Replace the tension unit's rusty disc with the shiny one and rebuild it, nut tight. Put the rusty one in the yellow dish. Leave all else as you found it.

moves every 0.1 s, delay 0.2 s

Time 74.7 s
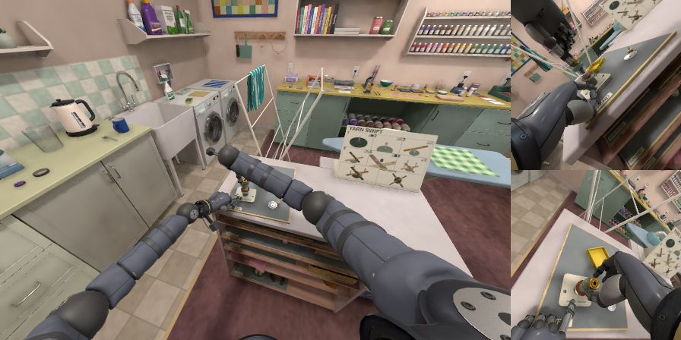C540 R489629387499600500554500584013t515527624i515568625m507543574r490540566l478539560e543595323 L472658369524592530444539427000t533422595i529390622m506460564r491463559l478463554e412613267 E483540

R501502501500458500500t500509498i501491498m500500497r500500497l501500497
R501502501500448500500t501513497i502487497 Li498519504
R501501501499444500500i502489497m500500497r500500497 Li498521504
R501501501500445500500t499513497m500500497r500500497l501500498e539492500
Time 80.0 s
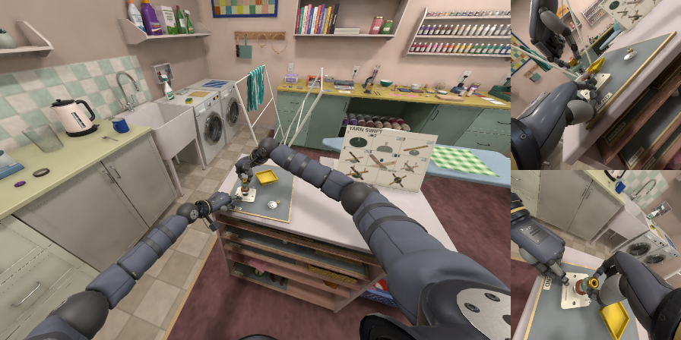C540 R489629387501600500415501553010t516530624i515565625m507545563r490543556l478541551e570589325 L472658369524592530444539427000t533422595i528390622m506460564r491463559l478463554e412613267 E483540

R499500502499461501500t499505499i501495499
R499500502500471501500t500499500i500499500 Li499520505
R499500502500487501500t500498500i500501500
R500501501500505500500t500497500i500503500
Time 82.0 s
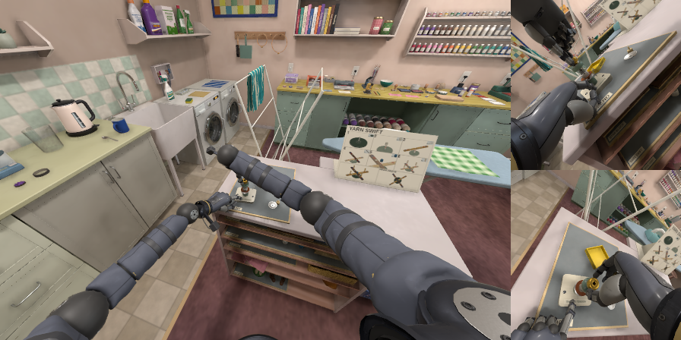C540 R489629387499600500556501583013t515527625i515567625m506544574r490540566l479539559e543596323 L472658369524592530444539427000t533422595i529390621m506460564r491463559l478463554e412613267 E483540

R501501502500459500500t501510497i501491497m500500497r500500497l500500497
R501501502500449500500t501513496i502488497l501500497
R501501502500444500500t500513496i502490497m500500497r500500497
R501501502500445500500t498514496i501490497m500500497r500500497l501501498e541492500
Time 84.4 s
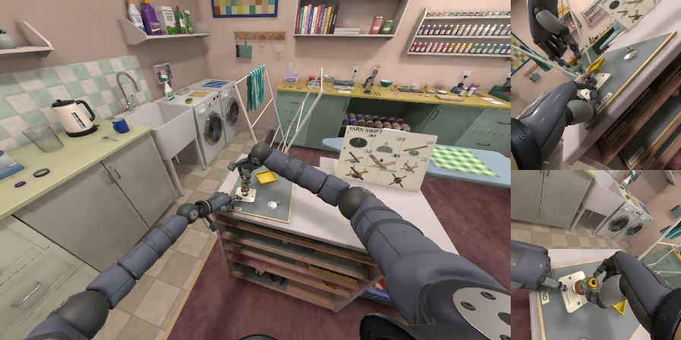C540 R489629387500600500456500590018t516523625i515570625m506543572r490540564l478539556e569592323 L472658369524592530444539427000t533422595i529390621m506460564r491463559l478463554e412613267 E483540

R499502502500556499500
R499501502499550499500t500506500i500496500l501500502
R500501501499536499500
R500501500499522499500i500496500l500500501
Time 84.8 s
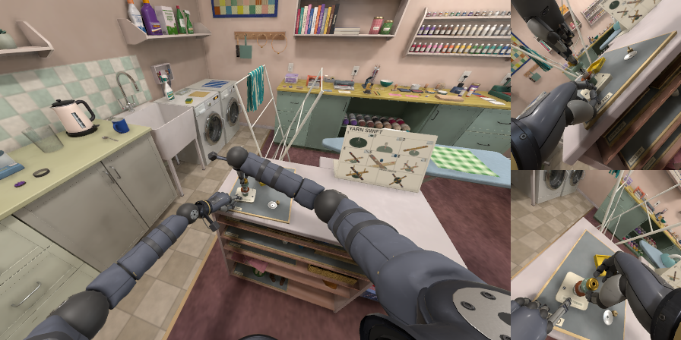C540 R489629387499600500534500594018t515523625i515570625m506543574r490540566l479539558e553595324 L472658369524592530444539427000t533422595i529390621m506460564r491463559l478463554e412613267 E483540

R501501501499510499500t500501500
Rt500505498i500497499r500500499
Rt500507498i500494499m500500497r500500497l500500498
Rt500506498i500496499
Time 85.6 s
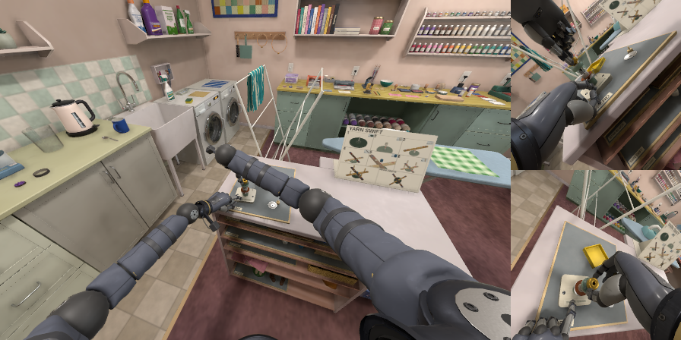C540 R489629387500600500556500583011t515528624i515565625m507543571r490540563l479539557e542594323 L472658369524592530444539427000t533422595i529390621m506460564r491463559l478463554e412613267 E483540

R500502502500451500500t500509498m500500497l500500498
R501502501500445500500t500510497i501493498m500500497r500501497l500500498
R501501502499445501500t500511497i501492498m500500497l500501498
R501501502499447501500t500512497i501491497r500501498l500501498e532490500
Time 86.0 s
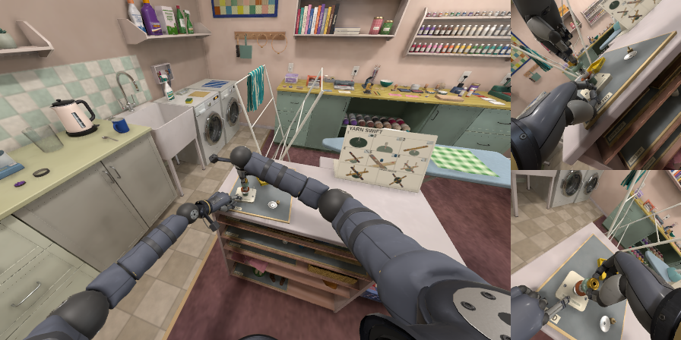C540 R488629387500600500500500600011t516528624i516565625m507543567r490540560l479539554e556595324 L472658369524592530444539427000t533422595i529390621m506460564r491463559l478463554e412613268 E483540

R501501502500450501500i501489497m500501498r500501498e524485503
R501501503500452501500t499512497l500501499
R501501503500454501500r499501499l500501499
R500501503500455501500
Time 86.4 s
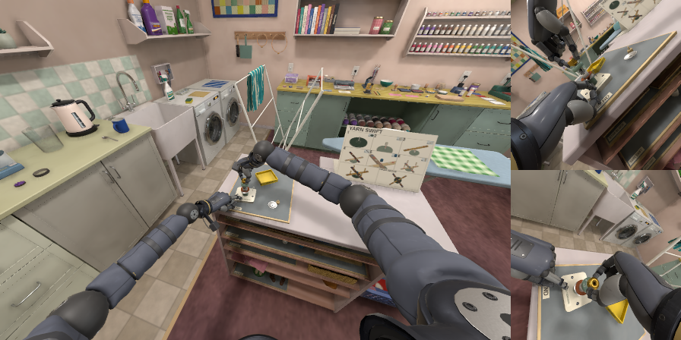C540 R489629386501600500431501572010t517529624i515565625m507544564r490541557l479540552e570591324 L472658369524592530444539427000t533422595i529390621m506460564r491463559l478463554e412613267 E483540

R500501503500455501500 Li498522506
R500501503500457501500t498508498i501492498r500501499
R499501502500466501500t499502499i500498499r501500500
R499501502499478501500t500499500i500501500 Li498521505
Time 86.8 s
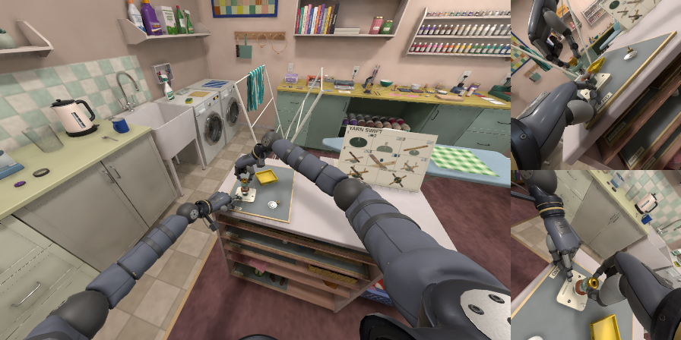C540 R489629387500600500401500514010t517530624i515565625m507544563r490542557l478541551e565587327 L472658369524592530444539427000t533422595i529390622m506460564r491463559l478463554e412613268 E483540

R499501502499497500500t500498500i500502500r500499500
R500501502499515500500t500497500i500503500
R501501501500531500500i500503500 Li498520505
R500502501500541499500t500498500i500501500
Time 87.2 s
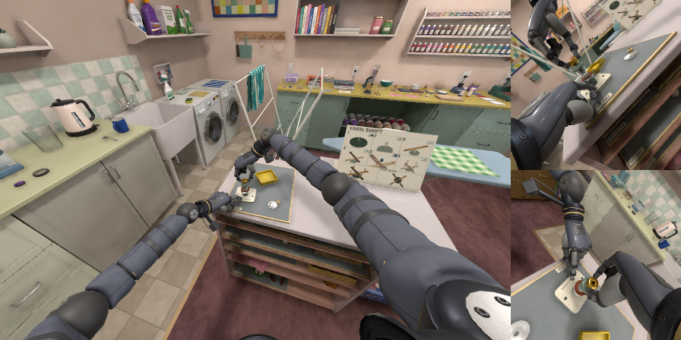C540 R489629387500600500400500494014t517527624i515567625m507544563r490541557l478541551e557584328 L472658369524592530444539427000t533422595i529390622m506460564r491463559l478463554e412613267 E483540

R499502500499546500500t499498500i500501500m500499505r500499502l500499504e523517488 Li498519504
R499501501499547501500t499498500m500499507r500499506l500499503
R499501502500548500500m500499507r500499505l501498506e502514493
R499501502500550499500i500501500m500500503l501499504
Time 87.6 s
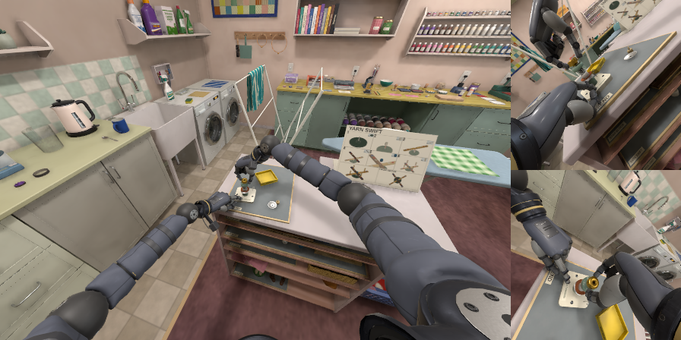C540 R489629386500600500415500552017t516525624i515569625m507544566r490540558l478541553e568590325 L472658369524592530444539427000t533422595i528390622m506460564r491463559l478463554e412613267 E483540

R499501502500552500500t499499500m500500502r500500502l500500503
R499502502500554500500m500500502r500500502l500500502
R499502502499556499500r500500502
R499502502499556499500m499500502r500500502 Li499520504
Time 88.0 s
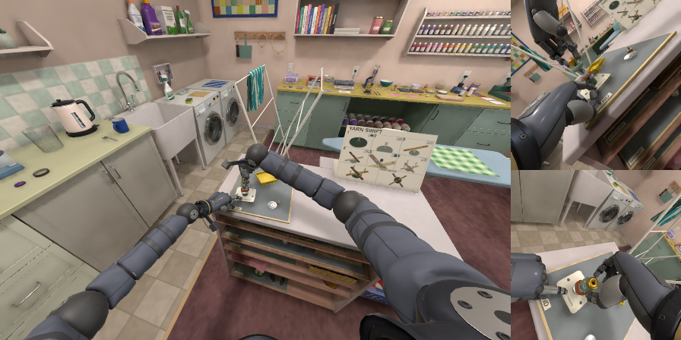C540 R489629387499600500473500596018t516524624i515570625m507543571r490540563l478540558e566595322 L472658369524592530444539427000t533422595i528390621m506460564r491463559l478463554e412613267 E483540

R499501502499551499500t500505500i500497500m499501502r500500503l500500501e452494502
R499501501499537499500
R500501500499521499500i500497500 Li499520505
R501501500500501499500t500499500i500496500m500500501 Li498521505
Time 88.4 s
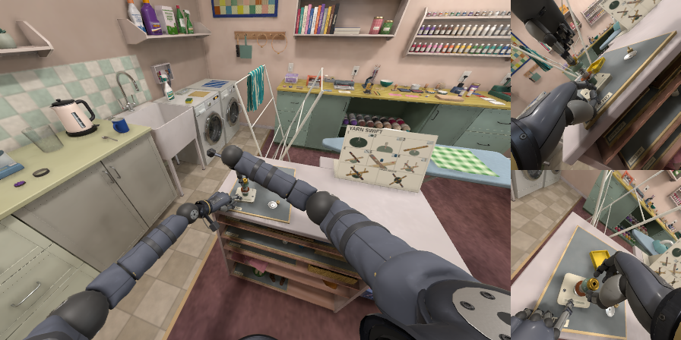C540 R489629387499600500547500588016t515525624i515570625m506543573r490540566l478539559e548596323 L472658369524592530444539427000t533422595i529390621m506460564r491463559l478463554e412613267 E483540

R501501502500483499500
R501502502499464500500i500496500
R500502502499451500500t500504500i500499500r500501499e547502500
R500501501500445500500t500501500
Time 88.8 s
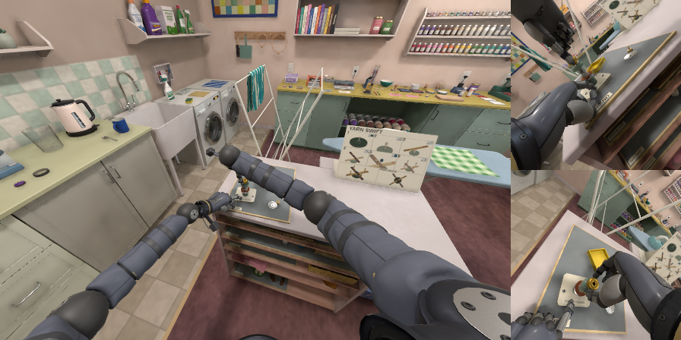C540 R489629387500600500540500592014t515525624i515566625m506543574r490540566l478539559e546596323 L472658369524592530444539427000t533422595i529390621m506460564r491463559l478463554e412613267 E483540

R500501501500445500500t500502500i500499500 Li498521506
R500501501500447501500t500506499i500494499m500500499r500500499l501500499
R499501501500450501500t501510497i502489497m500500497r500500497l501500497e525485502
R500500502500452501500t501512497i502487496
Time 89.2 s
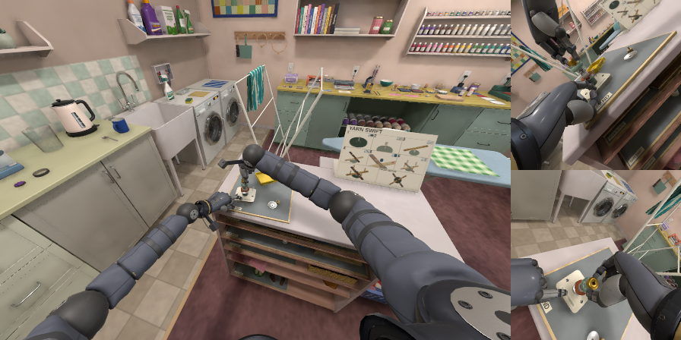C540 R489629387501600500463501593013t515527624i515566625m506543574r490541565l478539559e563595323 L472658369524592530444539427000t533422595i529390621m506460564r491463559l478463554e412613267 E483540

R500500502499454501500t500511497i502486496m500500497r500500497
R500500502499454501500m500500497r500500497l501500498
R500500502500453501500m500500497l501500498
R500500502500456501500t500508498i502490498l500500499
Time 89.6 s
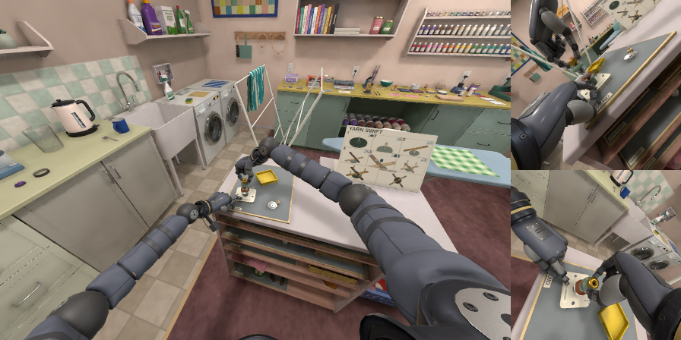C540 R489629387501600500412501547010t516529624i515564625m506543571r490540562l479539557e569590324 L472658369524592530444539427000t533422595i529390622m506460564r491463559l478463554e412613267 E483540

R500500502499465501500t500502499i501497499m500500501r500500501l500500501
R499500501499478501500t500499500i500501500m500500502 Li498520505
R499500501500497500500t500497500i500502500
R500500501500515500500t500497500i500503500
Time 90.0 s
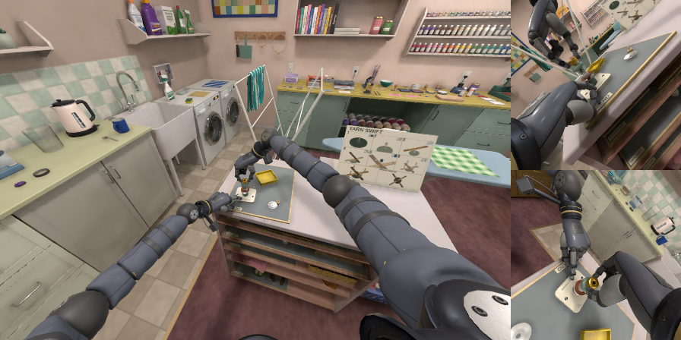C540 R489629387500600500400500491011t516528624i516565625m506543569r490540561l479539556e558585328 L472658369524592530444539427000t533422595i529390622m506460564r491463559l478463554e412613267 E483540

R501501502499531500500i500503500 Li498520504
R501502502499542500500t500498500m500500501r500500501l500500501
R500502501500546500500t499499500i499502500m500500502r500500502l500500502 Li499520504
R499501501500545500500t499498500m500500502
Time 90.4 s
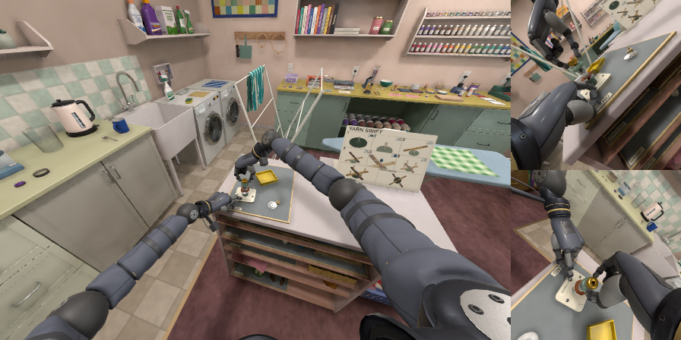C540 R489629387500600500402500520016t516525624i516568625m506543571r490540562l479540556e562587327 L472658369524592530444539427000t533422595i528390621m506460564r491463559l478463554e412613267 E483540

R498500501499545500500m500500502r500500502l500500502
R498501501499548500500i500501500m500500502r500500502
R499502501500550500500
R499501502500552500500
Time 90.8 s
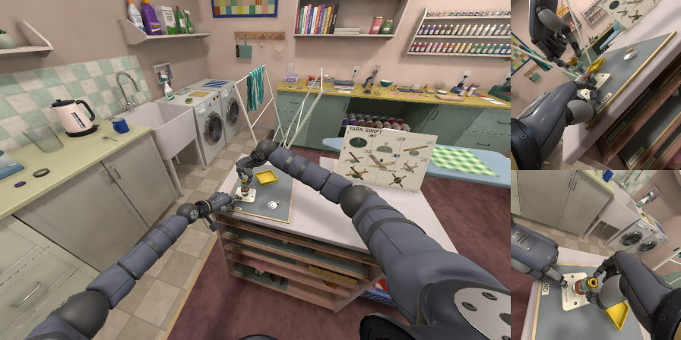C540 R489629387500600499436500577018t516524624i515570625m506543573r490540564l479539559e570591324 L472658369524592530444539427000t533422595i529390621m506460564r491463559l478463554e412613267 E483540

R499501502500555500500 Li498520505
R499501502499556499500
R499501502499553499500t500503501i500496500
R499501501499541499500t500504501i500495500
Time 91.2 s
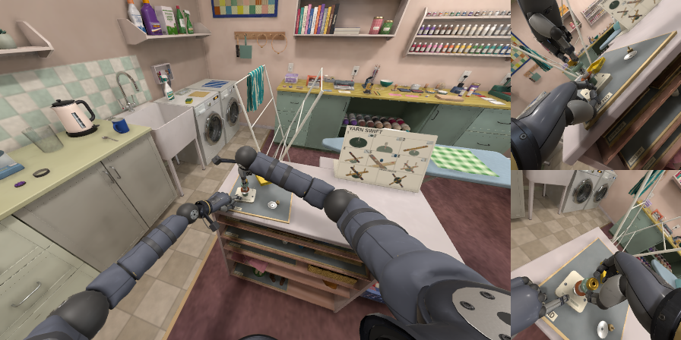C540 R489629387499600500509500600019t515523624i515571625m506543574r491540565l479539559e560595323 L472658369524592530444539427000t533422595i529390621m506460564r491463559l478463554e412613267 E483540

R500502500499526499500i500495500
R501502501499513499500t500502500i500498500
Rt500507498i501494498m500500499
Rt500511497i501489497m500500497r500500497l500500498
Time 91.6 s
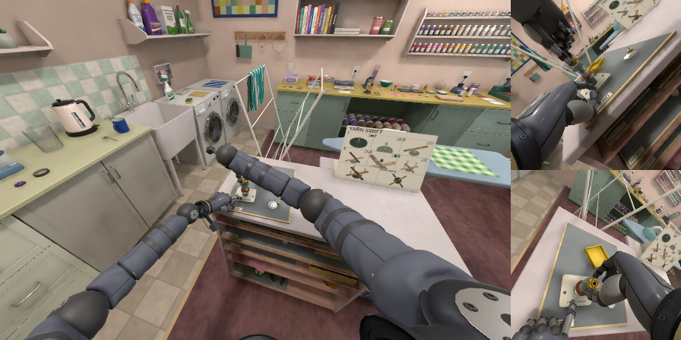C540 R489629387499600500558500582013t516527625i515566626m506543574r491540565l479539559e543594323 L472658369524592530444539427000t533422595i529390621m506460564r491463559l478463554e412613267 E483540

Rt501514496i502487496
R500501501500499499500i501488497m500500497l501500497
R500501501500492500500m500500497r500500497 Li498521506
R501501501500482500500m500500497l501501498
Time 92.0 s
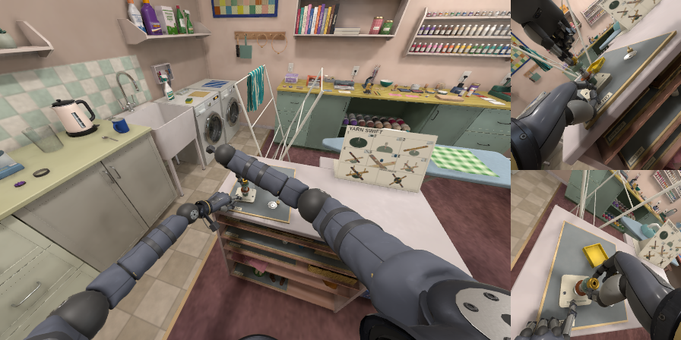C540 R489629387500600500559500581010t516528624i516564625m506543571r491540563l479539557e541594323 L472658369524592530444539427000t533422595i529390621m506460564r491463559l478463554e412613267 E483540

R501501502500467500500t500512497m500500497r499500497l500500498
R500501502500453500500m500500497r499500497l500500498e546501501
R500501502499446501500 Li498520505
R500501502499444501500m500500497r500501497l500501498 Li498521505
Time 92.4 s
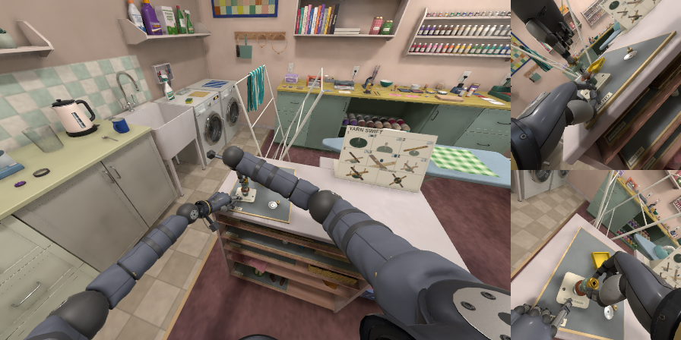C540 R489629387500600500526500597010t517529624i515564625m507544568r490540560l479540555e549595323 L472658369524592530444539427000t533422595i529390622m506460564r491463559l478463554e412613267 E483540

R500501501500447501500
R500501501500449501500e527486502 Li499520505
R500501502500452501500t499512497m500501498r500501499l500501498
R500501502500454501500
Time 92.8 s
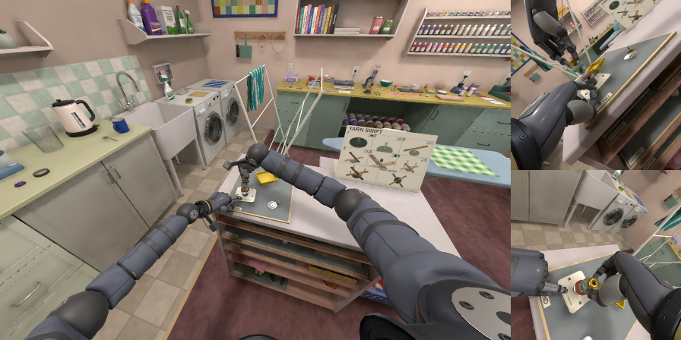C540 R488629386500600500449500586010t516529624i515565625m507544565r490541557l478541552e567594323 L472658369524592530444539427000t533422595i529390622m506460564r491463559l478463554e412613267 E483540

R500501502500455501500 Li499519504
R500501502499455501500t498511497m500501499r500502499
R500501502499455501500t499510497i502489497r500501499 Li498519504
R500501502500463501500t499504499i501495499
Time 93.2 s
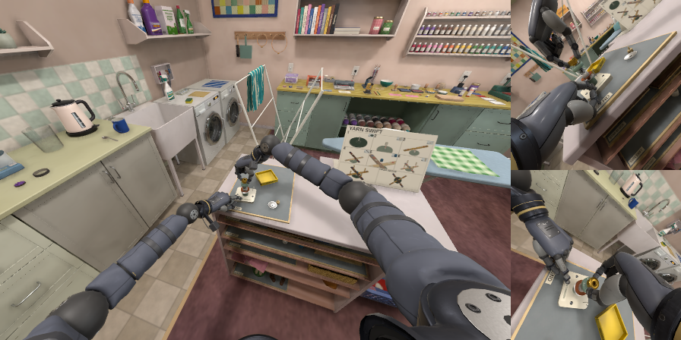C540 R489629386500600500406500535010t517529624i515565625m507545563r490542556l478542551e569589325 L472658369524592530444539427000t533422595i529390621m506460564r491463559l478463554e412613267 E483540

R500500502500474500500t500499500i500501500m500499501r500499501 Li498520505
R500501502499492500500t500498500i500502500r500499501
R500501501499509500500t500497500i500503500
R500501501500527499500t500496500i500504500
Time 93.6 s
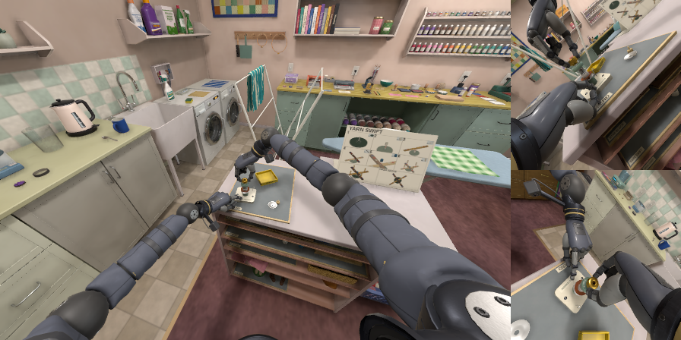C540 R489629387500600500401500488012t517528624i515566625m507545563r490542556l478542551e557584328 L472658369524592530444539427000t533422595i529390621m506460564r491463559l478463554e412613267 E483540

R500502501500540499500i500503500
R500501501500545500500t499497500m500499505r500498503l501498502
R499501501500545501500m500499507r500499506l501498505
R499501501499545501500m500499507l500499504
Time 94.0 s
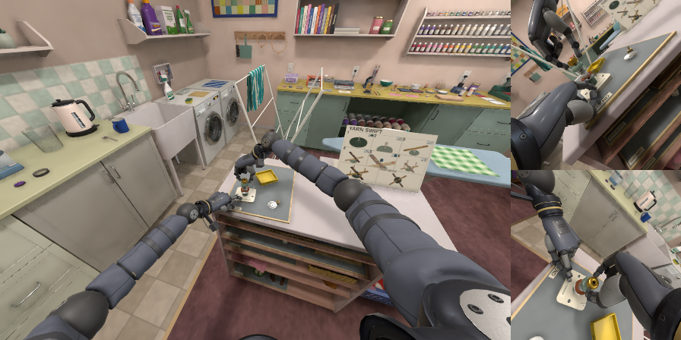C540 R489629387501600500405501532018t516524624i515570625m507544563r490542557l478542551e565587326 L472658369524592530444539427000t533422595i529390621m506460564r491463559l478463554e412613267 E483540

R499501502499547501500m500500506r500500503l500499503
R499501502500549500500m500500502r500500502l500500503
R499501502500552500500m500500502r500500502
R499502502499555499500m499501502l500501503 Li498521505
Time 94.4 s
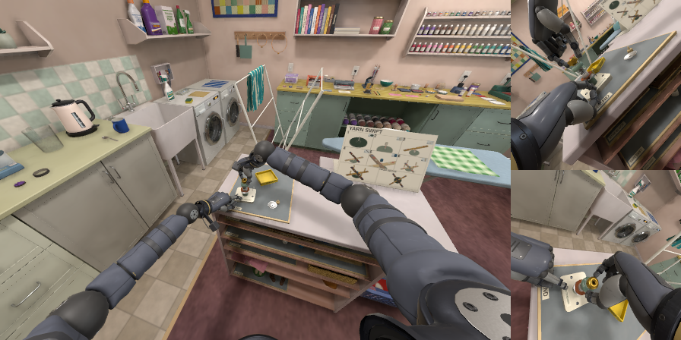C540 R489629386499600500447500585018t516523624i515570625m507543572r490540562l478539555e570590324 L472658369524592530444539427000t533422595i529390621m506460564r491463559l478463554e412613267 E483540

R499502502499555499500r500500502l500500502
R499501502499554499500t499502500i500498500r500500502
R500501501500545499500t500505500i500495500l501499501
R500501501500531499500t500505500
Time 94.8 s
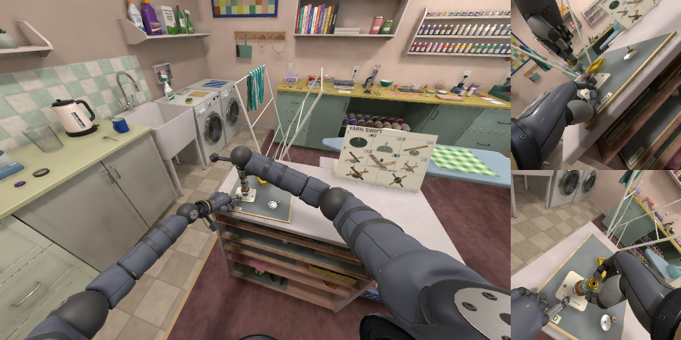C540 R489629387499600500523500597019t516523624i515570625m506544574r490540565l478540559e557594324 L472658369524592530444539427000t533422595i529390621m506460564r491463559l478463554e412613267 E483540

R500501501499511499500t500504500i500495500
R500501501499492499500i500498499
R501502502499473500500t500506498i500493498m500500499r500500499l500500499e528501502
R501502502499457500500t500511497i501489497m500500497r500500497l500500497
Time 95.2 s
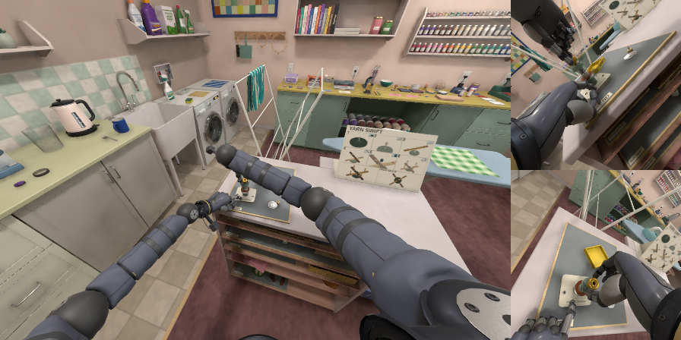C540 R489628387500600500554500584013t515527624i515566626m506544574r490540566l479539559e544593324 L472658369524592530444539427000t533422595i529390621m506460564r491463559l478463554e412613267 E483540

R501501501500447500500t501512497i502489497
R500501501500444500500t500512497i502489497m500500497r500500497
R500501501500445501500t500512497m500500497r500500497l501501497e538492498
R500501501500448501500m500500497e530486501
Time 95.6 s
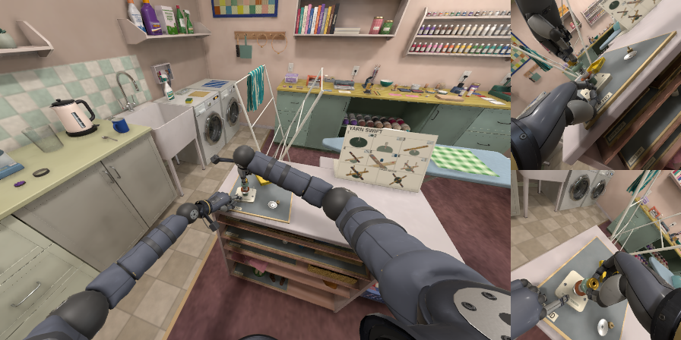C540 R489629387500600500492500600010t516529624i516564625m506544571r491540563l479539557e559594324 L472658369524592530444539427000t533422595i529390621m506460564r491463559l478463554e412613267 E483540

R500501502500451501500m500500497r499500497
R500501502500454501500m500500497r499500497l500500498
R500501502500456501500
R500501502499456501500t499511497m500500497r500501497l500500498
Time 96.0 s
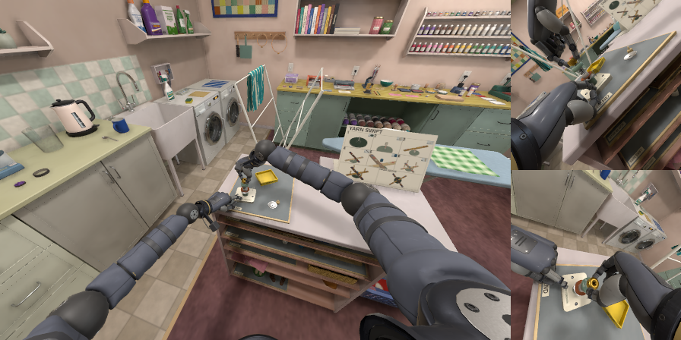C540 R489629387501600500426500567010t516529624i516564625m506544568r490540560l479540554e571589324 L472658369524592530444539427000t533422595i529390621m506460564r491463559l478463554e412613267 E483540

R500501502499455500500 Li498522506
R500501502500459501500t500506498i501493498m500500499r500500499
R500501502500469501500t500501500i500499500m500500501r500499501l500500501
R500501502500484501500t501499500i500501500m500500502 Li498521505
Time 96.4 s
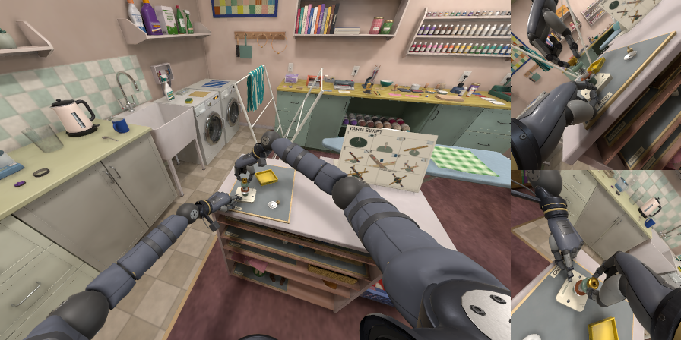C540 R489629387500600500400500509010t516529624i516564625m506544565r490541557l479540552e564586327 L472658369524592530444539427000t533422595i529390621m506460564r491463559l478463554e412613267 E483540

R500501502500503500500t500497500i500503500 Li498520505
R500501502499520499500t500497500i500503500
R500501502499534500500t500497500e532508493
R500501501500542500500r500500501e531511491
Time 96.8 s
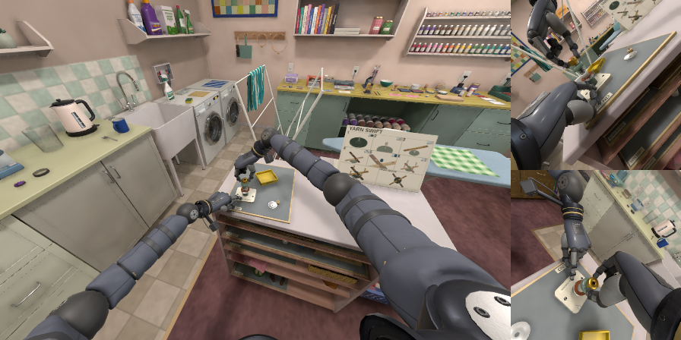C540 R489629387500600500400500497014t516527624i516567625m506544566r490540558l478540553e558584328 L472658369524592530444539427000t533422595i529390622m506460564r491463559l478463554e412613267 E483540

R500502500500544500500t500498500i500501500m500499503r500500502l500500502e520519488 Li499519504
R499501501500545500500t499499500i500502500m500500505r500501505l500500503
R499501502499546500500t499499500m500500505l500500503
R499501502500548500500m500500504r500500504l500500503 Li498520504
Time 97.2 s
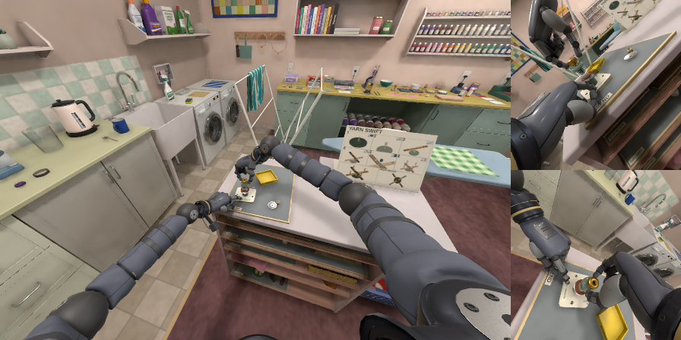C540 R489629386500600500416500554017t516524624i516569625m506543568r490540560l478540554e569590325 L472658369524592530444539427000t533422595i529390622m506460564r491463559l478463554e412613267 E483540

R499502502500550500500m500500502
R499501502500553500500m500500502r500500502
R499501502499555500500r500500502l501500501
R499502502499556499500l501500501 Li499520505
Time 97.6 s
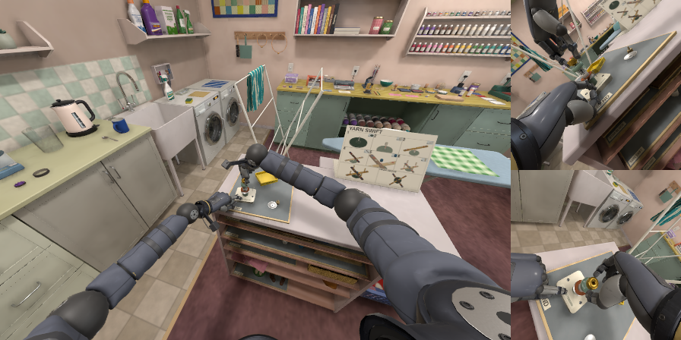C540 R489629387499600500473500596018t515524624i516571625m506543573r490540564l478540557e566594323 L472658369524592530444539427000t533422595i529390621m506460564r491463559l478463554e412613267 E483540

R499502501499551499500t499504500i499496500m500500501l501499502
R499501500499538499500
R500501501499523499500t500504500i500496500 Li498520505
R500502501499511499500t500504500i500495500
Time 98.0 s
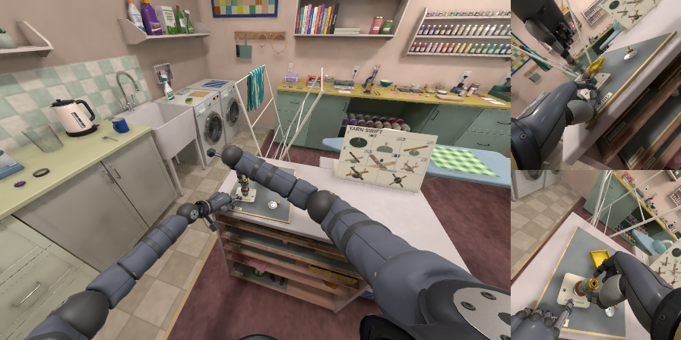C540 R489629387498600500547501589016t515525624i515569625m506543574r490540566l479539559e548595323 L472658369524592530444539427000t533422595i529390621m506460564r491463559l478463554e412613267 E483540

Ri501496499
R500501501500500499500t501507498i501492498m500500498r500501498l500501498
Rt501511497i502488497m500500497r500500497l500500497
R500502502i501489497m500500497l501500497
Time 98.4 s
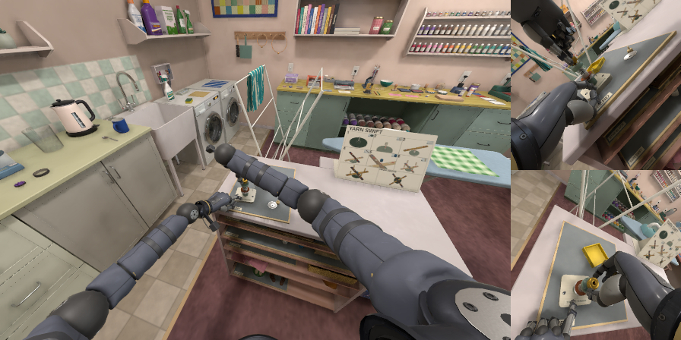C540 R489629387499600500559501581012t515528624i515566625m506543574r490540566l479539560e541594323 L472658369524592530444539427000t533422595i529390621m506460564r491463559l478463554e412613267 E483540

R500502502500498500500t501512497i501488497m500500497r500500497l501500497 Li498521506
R500501502500490500500m500500497r500500497e512499502
R500501502499479500500m500500497l500500498
R500501502499464500500m500500497r500500497l500500498
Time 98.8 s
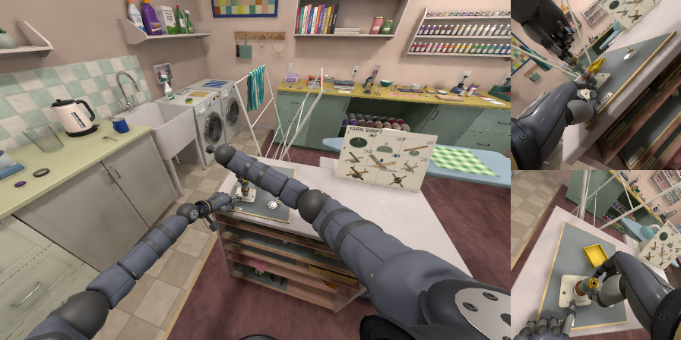C540 R489629387500600500557500582010t515529624i515564625m506543570r490540562l479539556e541594323 L472658369524592530444539427000t533422595i529390621m506460564r491463559l478463554e412613267 E483540

R501502502500452500500 Li498520505
R501502501500446501500m500500497r500500497l500501498e549499499
R500501501500445501500 Li498519505
R500501502500447501500m500500497r499501498l500501498
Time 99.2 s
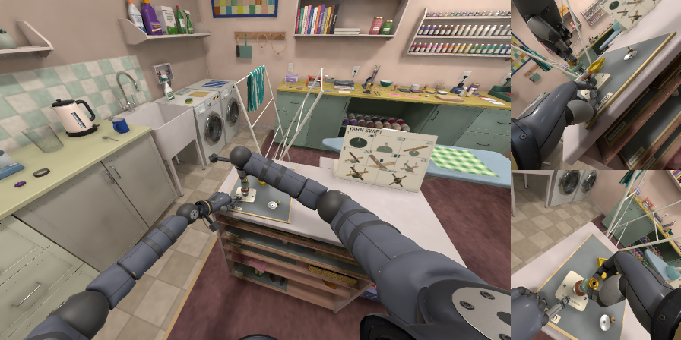C540 R489629387500600500502500600010t515529624i515564625m506543567r491540559l479540554e555596323 L472658369524592530444539427000t533422595i529390622m506460564r491463559l478463554e412613268 E483540

R500501502500449501500e523487502
R500501502500452501500
R500501503500454501500t500512497m500501499r500501499l500501499
R500501503499455501500 Li499519504
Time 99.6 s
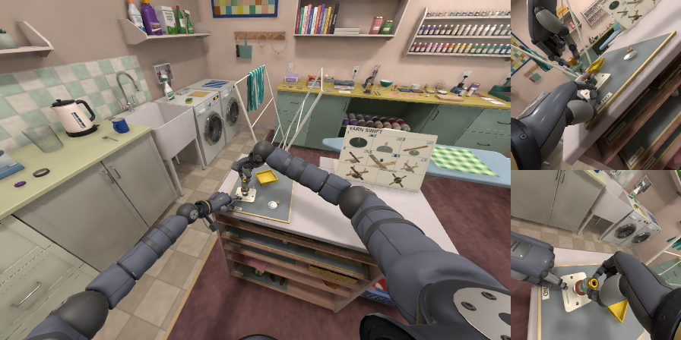C540 R489629386501600500432500573010t515529624i515564625m507543564r490541557l479541552e569592324 L472658369524592530444539427000t533422595i529390622m506460564r491463559l478463554e412613267 E483540

R500501503499455501500 Li499518504
R500501502500457501500t500509498i502491498r500501500
R500501502500465501500t500503499i501497499 Li498519504
R499501502500477500500t500499500i500501500r500499500 Li498520505
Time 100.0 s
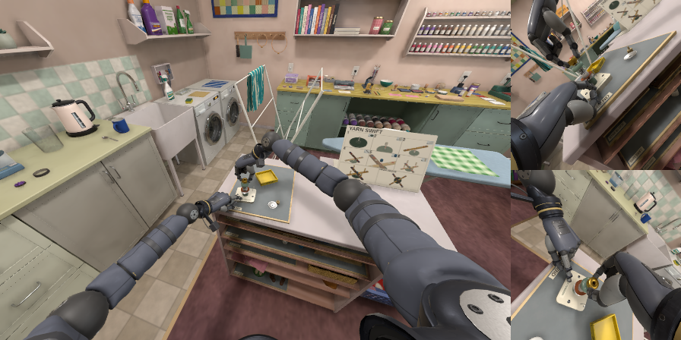C540 R489629387500600500401500515010t515529624i515565625m507544563r490541556l478542551e565587326 L472658369524592530444539427000t533422595i529390621m506460564r491463559l478463554e412613267 E483540

R499501501499495500500t500498500i499502500r500499500
R500501501499513500500t500497500i500503500
R501502502500530499500t500496500i500504500
R501502502500541499500t500497500
